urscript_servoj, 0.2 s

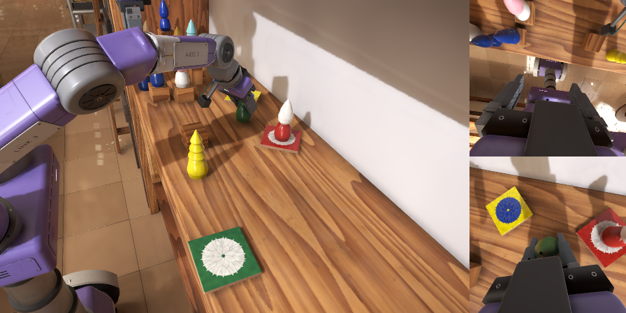R joints -9 54 18 62 -40 42 11, 682 18 52, 52 24 -82, 42 -91 0, 39. L joints -26 17 0 78 -18 93 26, 417 104 226, 0 0 -100, 0 -100 0, 94. Torso joints 373. Camera 337 -653 460, 34 71 -62, 92 -40 5
servoj([-0.1575, 0.9339, 0.3220, 1.0758, -0.7068, 0.7394, 0.1870]) # right
rq_move(151) # right
servoj([-0.4511, 0.3005, -0.0049, 1.3628, -0.3137, 1.6310, 0.4515]) # left
rq_move(0) # left
set_torso([0.373])

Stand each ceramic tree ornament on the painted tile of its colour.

servoj([-0.1659, 0.9237, 0.3331, 1.0428, -0.6935, 0.7820, 0.1692]) # right
rq_move(255) # right
